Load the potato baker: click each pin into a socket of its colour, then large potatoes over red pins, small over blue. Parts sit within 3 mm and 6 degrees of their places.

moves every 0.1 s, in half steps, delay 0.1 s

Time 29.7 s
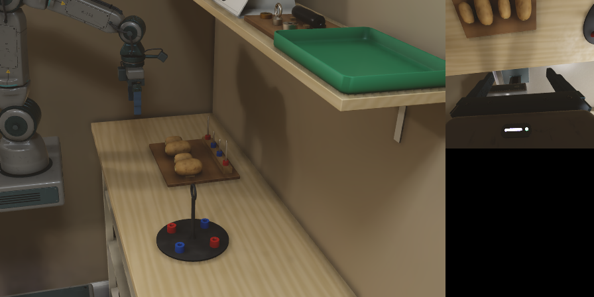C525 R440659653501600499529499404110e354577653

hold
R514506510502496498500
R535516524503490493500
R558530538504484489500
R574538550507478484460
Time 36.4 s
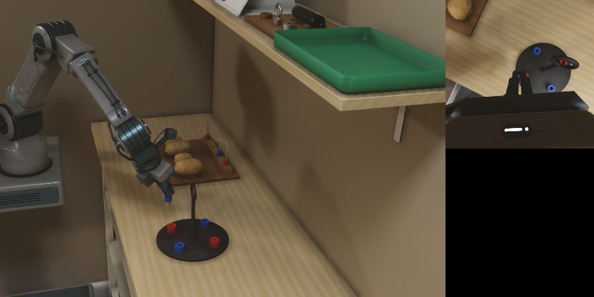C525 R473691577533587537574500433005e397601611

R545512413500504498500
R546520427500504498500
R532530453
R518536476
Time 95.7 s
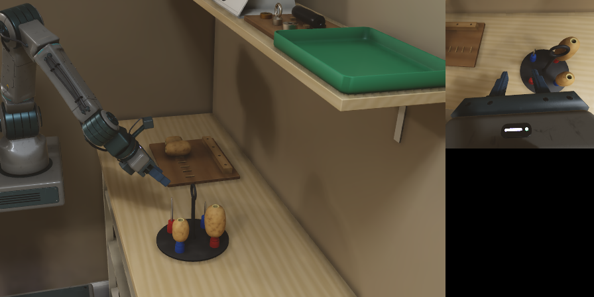C525 R468682587559575529545500411049e375590612

R497514606490504522500
R497514604490504522500
R495514605490504522500
R495514605491504520500
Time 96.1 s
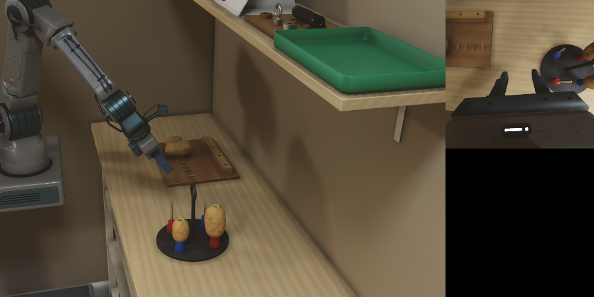C525 R468685609547586521542500409049e376584628

R495512605493504518500
R495512605493504518500
R493512607493504518500
R491512607495504515500
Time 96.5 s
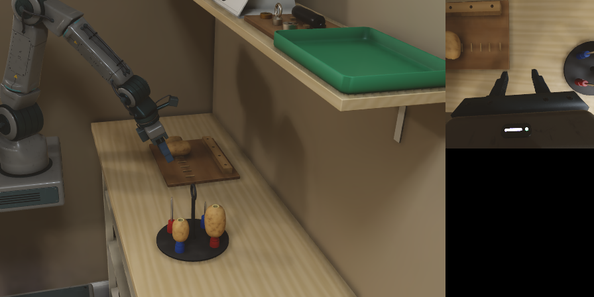C525 R467688632536592515539500408049e377582639

R491512605494504513500
R488512604496504513500
R487510606496504513500
R484510604496504511500
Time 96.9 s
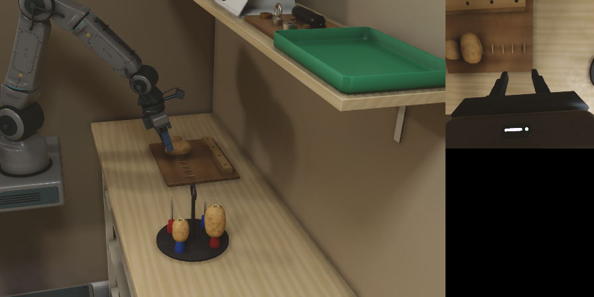C525 R465690654528596511536500407049e378581647

R483510605496502509500
R479510606497502509500
R476510604497504509500
R476510604497504509500
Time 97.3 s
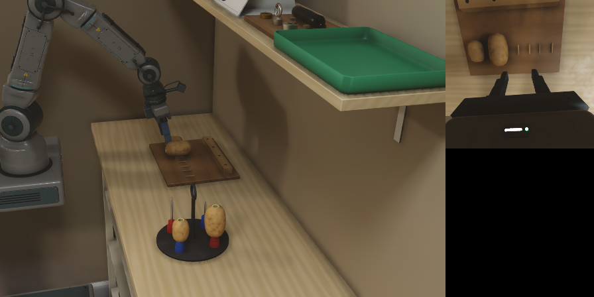C525 R461692676521597507535500406049e380582655

R476512602497502509500
R479516597497502509500
R483520586499502508500
R494526566499502506500
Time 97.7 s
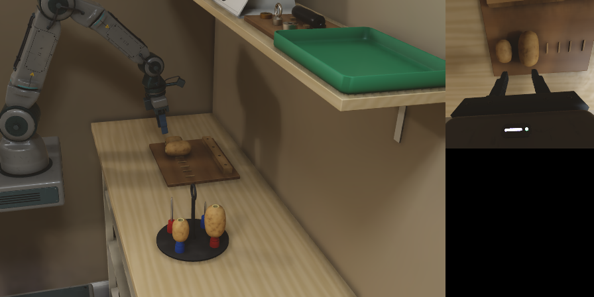C525 R456695697516599505533499405049e384584662

R502526542
R502518520500500502500
hold
R500498500
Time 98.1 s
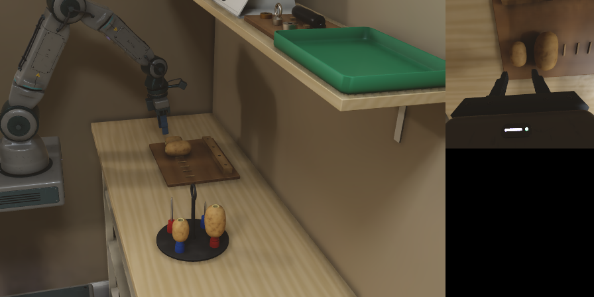C525 R456700705513599505532500405049e390587667

hold
R502502502498500502500
R513508506495500515500
R528516511491500528500
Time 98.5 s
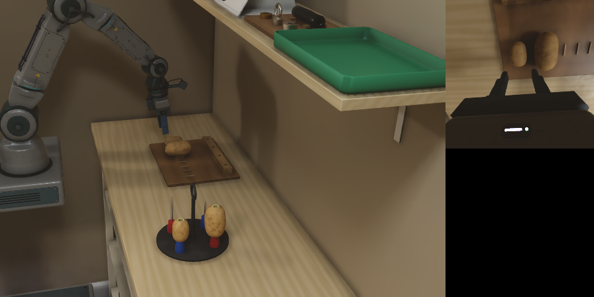C525 R456700705512599504532500405049e390587667

R535520512490500534500
R528522511488500535500
R522522508488500537500
R520526509488500537500
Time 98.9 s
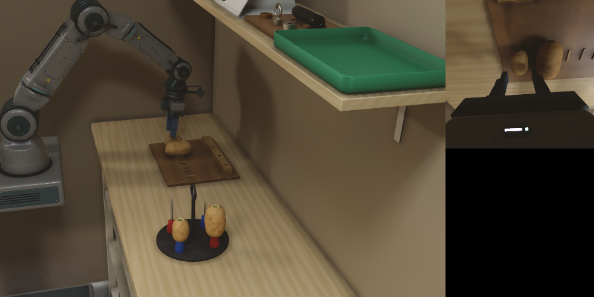C525 R463704708487599496532500405049e405596671

R513534506488500537500
R504538501488500535500
R496538499491500526500
R491532497495500515500
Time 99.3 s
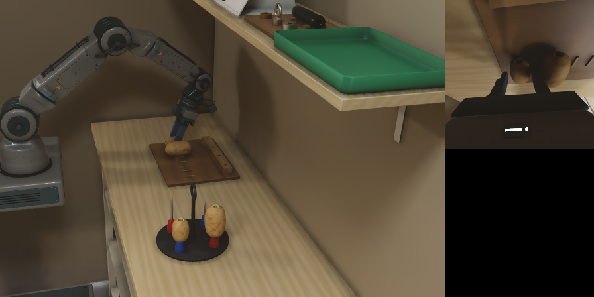C525 R465711709462592488532500405049e420611676

R491518497
hold
hold
R500500500500500500495
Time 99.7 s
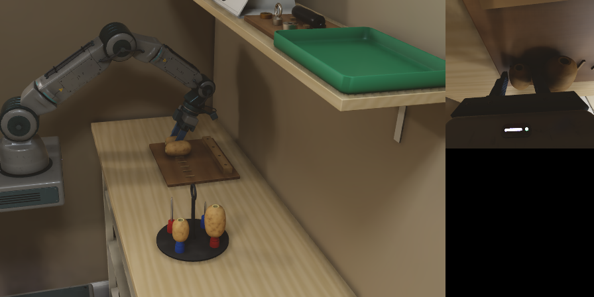C525 R464715708458590486532500405049e424616678

hold
R500500500500500500495
R500500500500500500495
R500500500500500500495
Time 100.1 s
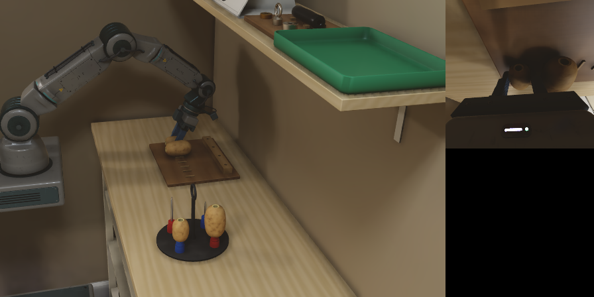C525 R464715708458590486532500405041e424616678

hold
R500500500500500500495
R500500500500500500504
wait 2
R500470500501504496500
R498440498503510491500
R492414487505518483500
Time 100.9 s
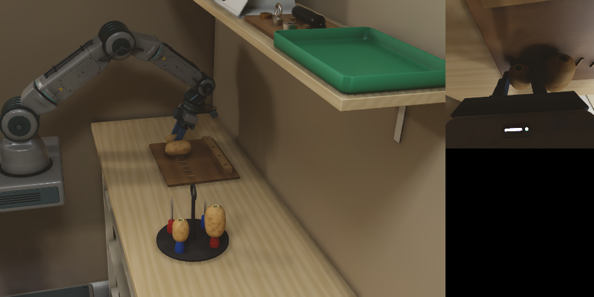C525 R464711708460591487530500405041e423615677

R487408476504524477500
R487420453504528475500
R488442435504528475500
R494464422503528473500
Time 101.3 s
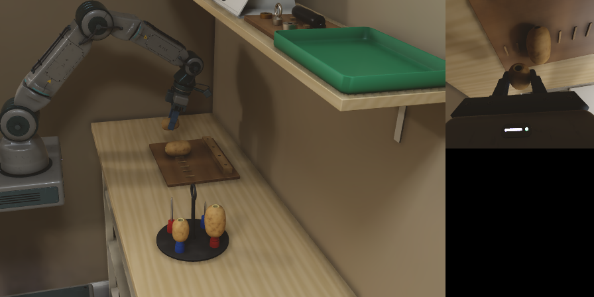C525 R461694702474596496513500401041e409599670

R499474419501528473500
R501482418499530474500
R503486418497530474500
R506488420495528472500
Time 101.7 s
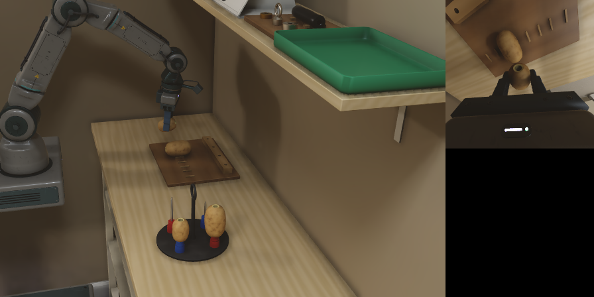C525 R461689685493600501491500400041e394588662

R506488420495528472500
R508490421493530475500
R510492421491530475500
R513494425489530475500
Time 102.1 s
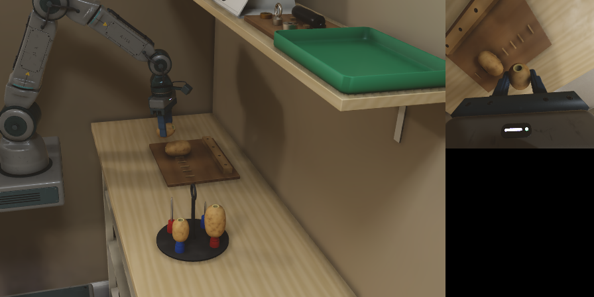C525 R463687668512599497471500404041e382583658

R515494424489530475500
R517494424489528475500
R519494423488528478500
R521494425486530478500
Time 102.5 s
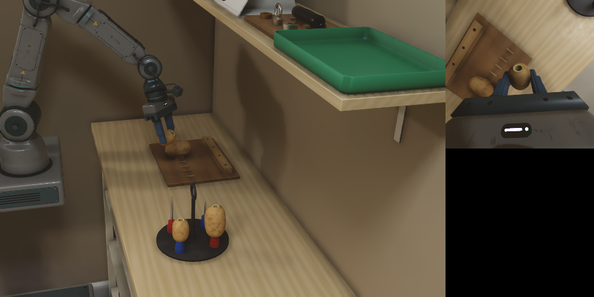C525 R466686652527595485451501413041e377581657

R525496426484530479500
R525496426482530481500
R527496426482530481500
R529496426482532481500e530510509
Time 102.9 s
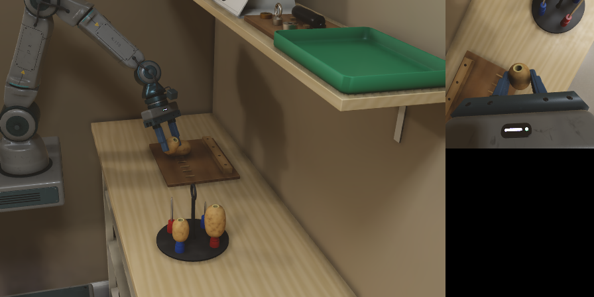C525 R471685636536588468434500425041e378581658

R531498427481532483500
R533498427479532484500
R536498428479530486500
R535498426479530486500
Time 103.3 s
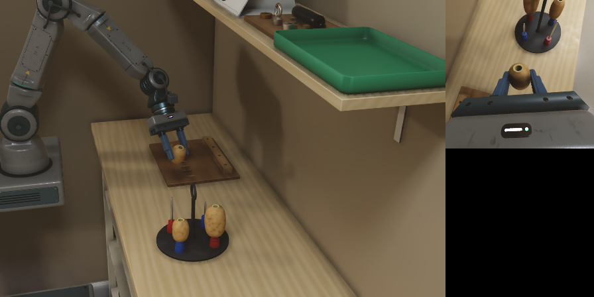C525 R477684621536578449418500442041e386584661

R537498426477532488500
R537500426475532488500
R540500428476530490500
R539502424476530492500
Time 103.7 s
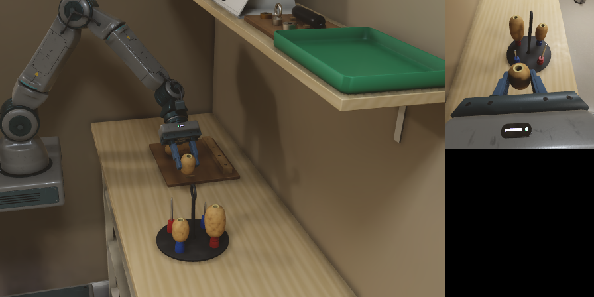C525 R485684605529565430407500462041e399591666

R539504422476532492500
R541508421477532494500
R539512426479528496500
R530518440481522497500e565568486
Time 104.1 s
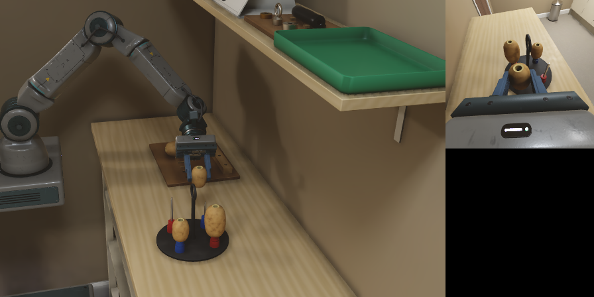C525 R494685589513551415401500484041e416605669

R519522460486516499500
R509516480
R503506493
R500498500500500498500
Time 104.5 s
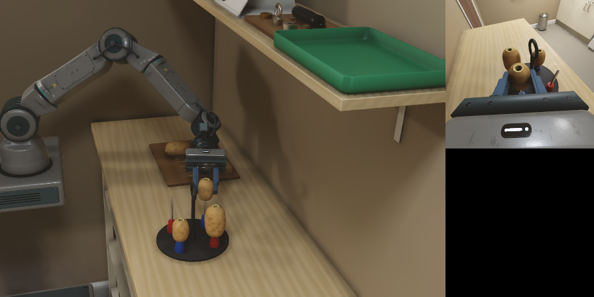C525 R497689581506544410400500494041e427616667

hold
hold
R500506500
R500514500
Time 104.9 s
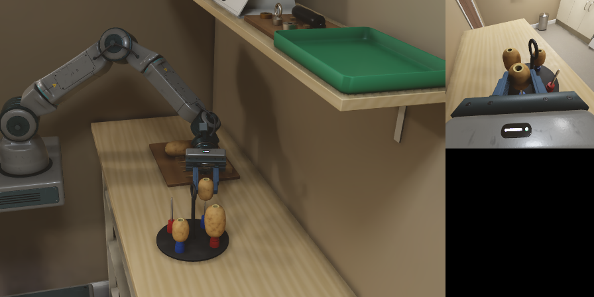C525 R497689582506544410400500494041e427616667

R500520500
R500522500
R500526500
R500532500
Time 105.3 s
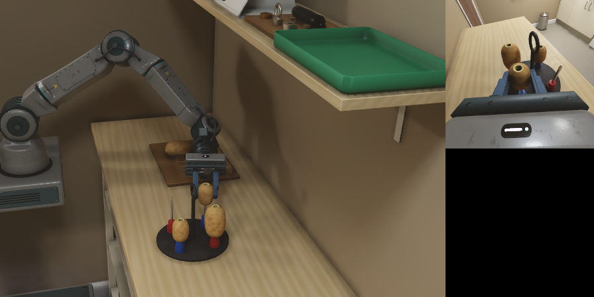C525 R497693582506544410400500494041e428619667

R500540500
R500542498
R500534498
R500522498
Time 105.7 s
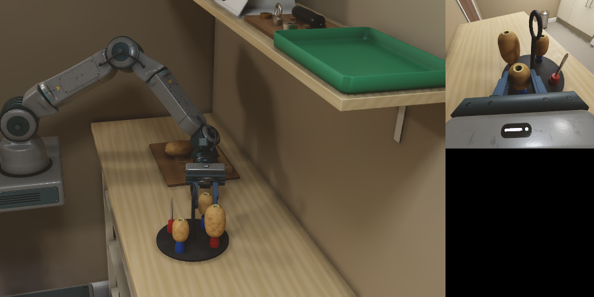C525 R498701582506544410400500494041e431623668

hold
hold
R500502498
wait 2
R500502500
R500502502
hold
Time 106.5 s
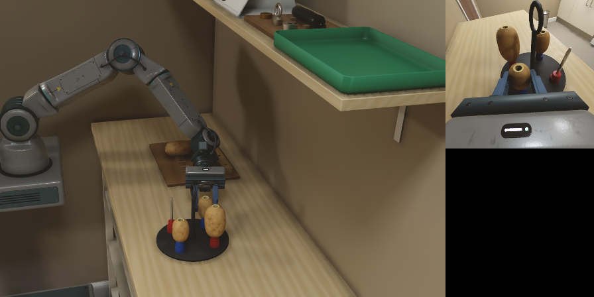C525 R497703582506544410400500494041e432625668

R500502502500500502512
hold
hold
hold
hold
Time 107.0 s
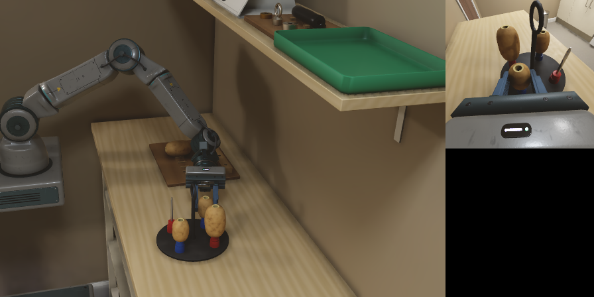C525 R498703582506544410400500494041e432625668

hold
R499496504
R498482523504496499500
R494468546508490501500
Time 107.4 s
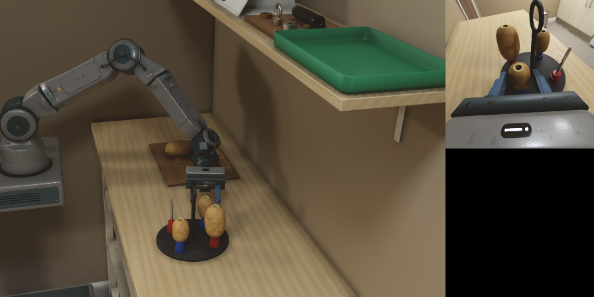C525 R497703582505544410400500494053e432625669

R486462568514482501500
R479466583519474503514
R473476586521470504500
R473484584521470506500e429426499
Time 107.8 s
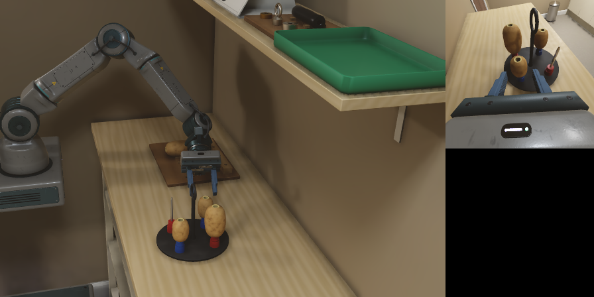C525 R495696595516552416402500481053e422612673

R474490580521470506500e433434490
R473492576519468507500e435442487
R473494574518468509500
R476494571518468509500
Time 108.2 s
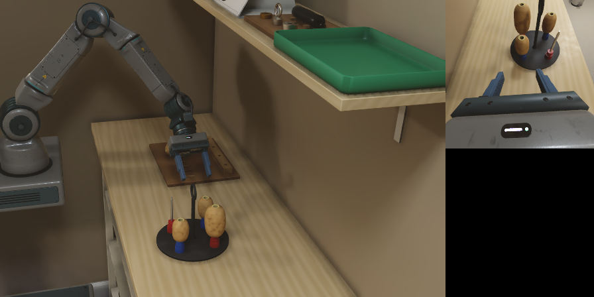C525 R489694612531564430409500460067e407598672

R478494569518468511500
R478496567518468511500
R480498567516468511500
R481498564515468514500
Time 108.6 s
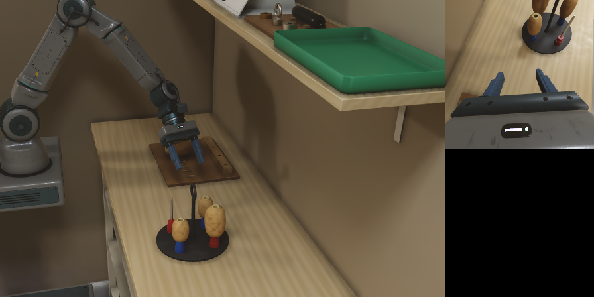C525 R484693627540575447421500439067e396590668

R481498564513466514500
R483500564513466514500
R481502562513468514500
R481502562511468514500
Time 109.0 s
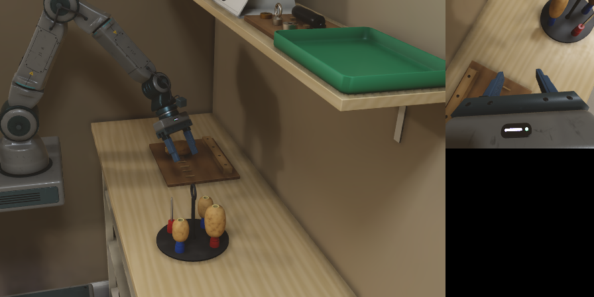C525 R480692641543583465438500422067e389585662

R481500560509466515500
R479500561509464517500
R478500559509464517500
R476502557507466515500
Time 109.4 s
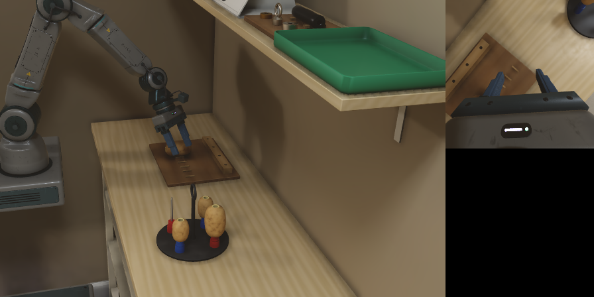C525 R476693654541589481458500409067e385584658

R474502558505466515500
R472502558503464516500
R472500556503464516500
R474502556503466516500
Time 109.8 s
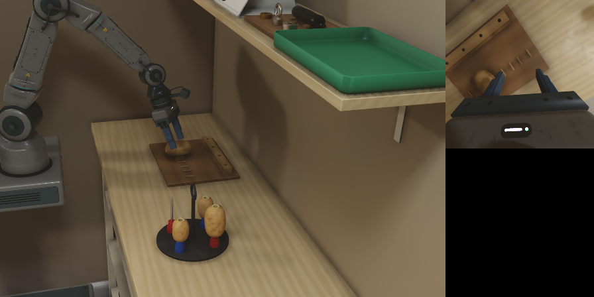C525 R471693666533594494482500402067e384583655

R474502558501466516500
R472504558501464516500
R472508560501464514500
R476514557499466514500
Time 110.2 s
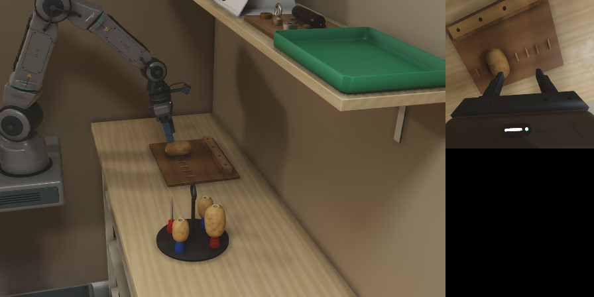C525 R464693679522598502511500401067e385584655

R485522552498468513500
R495526538497474509500
R497518519499486504500
R499506508
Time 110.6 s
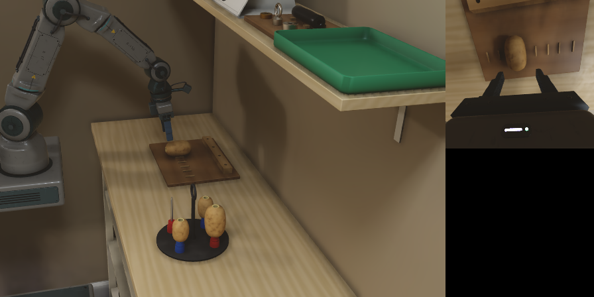C525 R462697688514599504530500405067e390586656

hold
R502500500500500500500
R504502499498500502500
R515506503495500515500
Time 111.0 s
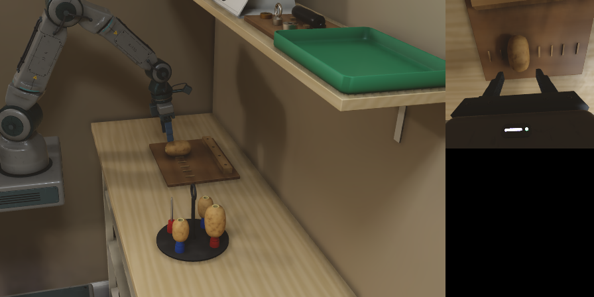C525 R462698689513599504532500405067e391586656

R528514509491500528500e573540499
R533520512490500534500
R528522511488500537500
R522522508488500537500
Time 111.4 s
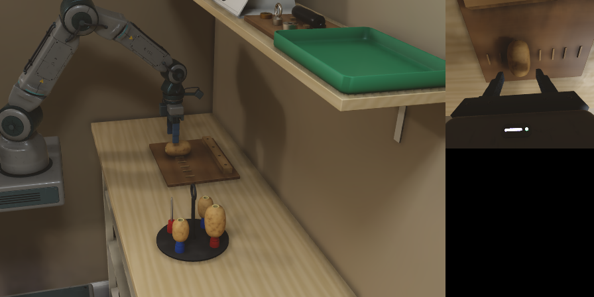C525 R466701691497600499532500405067e404593656

R520526507488500537500
R513532504488500537500
R503538504488498535500
R496540499490498524500
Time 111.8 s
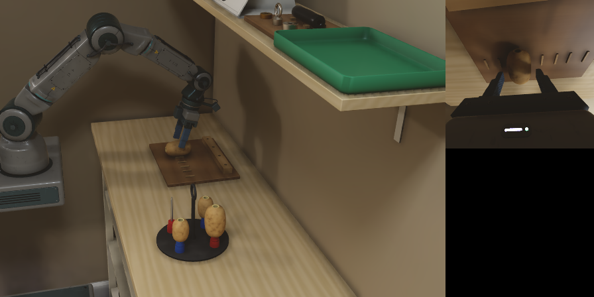C525 R470706692470595491531500405067e420608661

R491534496494500513500
R491518497
R496506501500500502500
hold
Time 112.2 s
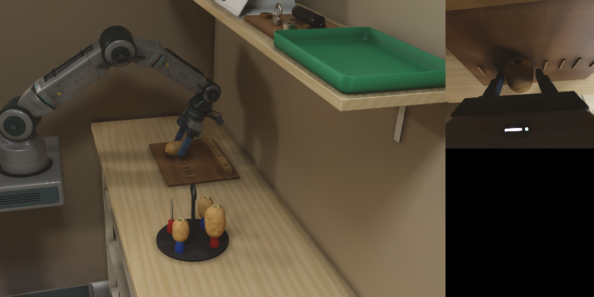C525 R469713692459590486532500405067e427616663

R500498500500500500495
hold
R500500500500500500495
hold
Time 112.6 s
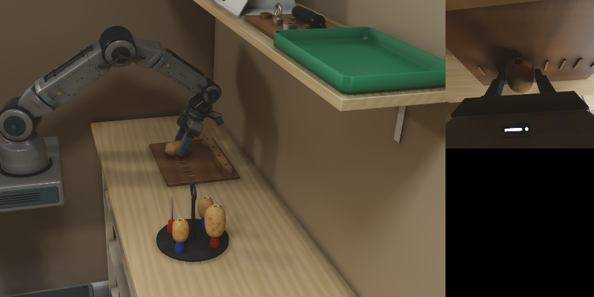C525 R469713692459590486532500405062e427616663

R500500500500500500495
hold
R500498500500500500495
hold
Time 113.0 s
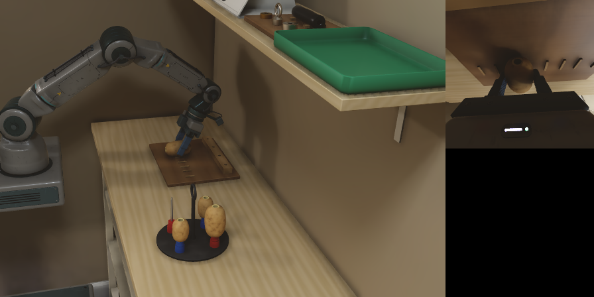C525 R469713692458590486532500405052e427616663

R500500500500500500495
R500500500500500500504
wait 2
R499474494502500498500
R499446486503498493500
R495430460505494485500
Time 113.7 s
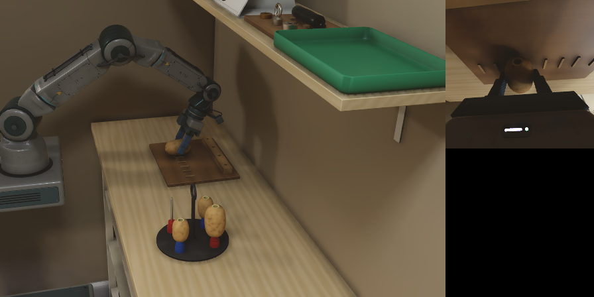C525 R469710691459590487532500405052e426615663

R492434436507492480500
R491440416508492478500
R489450408510492476500
R491456404511492472500
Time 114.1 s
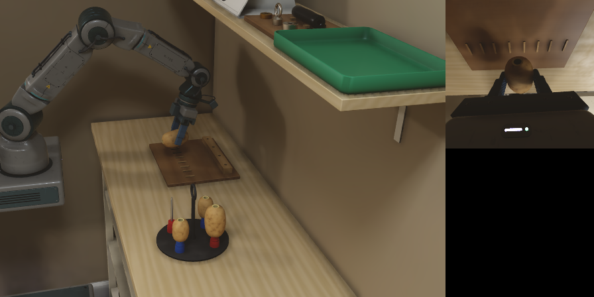C525 R468697677474596490537500407052e413601655

R493458404513492469500
R499460405515492469500
R505460408515492469500
R512458410515492469500
